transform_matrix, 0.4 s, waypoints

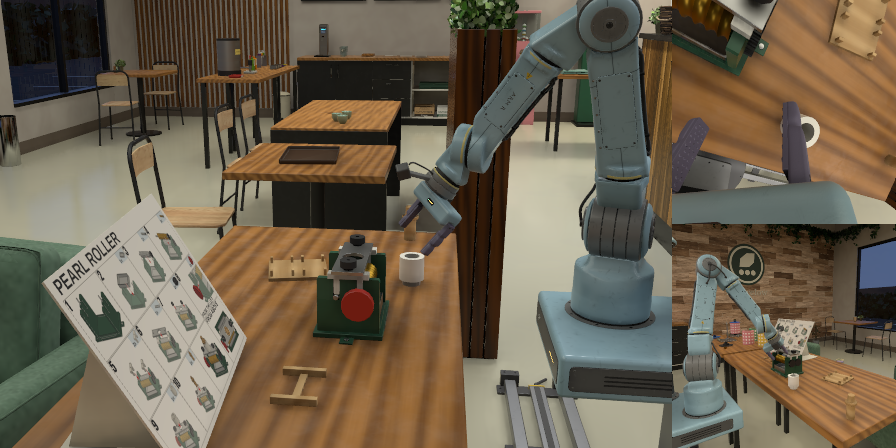R 459 11 157, 62 0 -78, 55 -71 44, 72. Base. Camera 399 1388 547, 14 -95 -27, -99 -14 0
matrix: 0.554 0.551 0.624 0.459 0.707 -0.707 -0.004 0.011 0.438 0.444 -0.782 0.157; gripper: 0.072
base: 0.000 0.000 0.000

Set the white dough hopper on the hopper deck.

matrix: 0.598 0.532 0.599 0.445 0.528 -0.824 0.204 -0.069 0.602 0.195 -0.774 0.147
